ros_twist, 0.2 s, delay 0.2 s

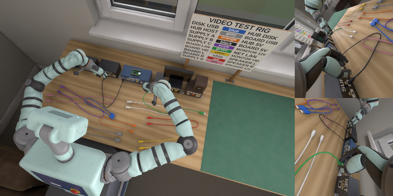R 587 -235 859, 15 -6 -99, 36 93 0, 7, tips 14 29 104, 20 48 105, 5 50 105. L 609 79 850, 6 0 -100, 0 100 0, 21, tips 13 -22 104, 20 -55 105, 6 -56 105. Base. Camera 174 -351 1792, 36 11 -93, 26 -97 -1

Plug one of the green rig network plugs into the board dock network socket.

right_twist: {linear: {x: -0.002, y: 0.228, z: -0.065}, angular: {x: 0.01, y: -0.04, z: 0.74}}
right_gripper: {position: 0.000}
right_thumb: {thumb_x: 0.000, thumb_y: 0.000, thumb_z: 0.000}
right_index: {index_x: 0.000, index_y: 0.000, index_z: 0.000}
right_middle: {middle_x: 0.000, middle_y: 0.000, middle_z: 0.000}
left_twist: {linear: {x: 0.000, y: 0.002, z: -0.001}, angular: {x: 0.00, y: 0.00, z: 0.00}}
left_gripper: {position: 0.021}
left_thumb: {thumb_x: 0.000, thumb_y: 0.000, thumb_z: 0.000}
left_index: {index_x: 0.000, index_y: 0.000, index_z: 0.000}
left_middle: {middle_x: 0.000, middle_y: 0.000, middle_z: 0.000}
cmd_vel: {linear: {x: 0.000, y: 0.000}, angular: {z: 0.00}}
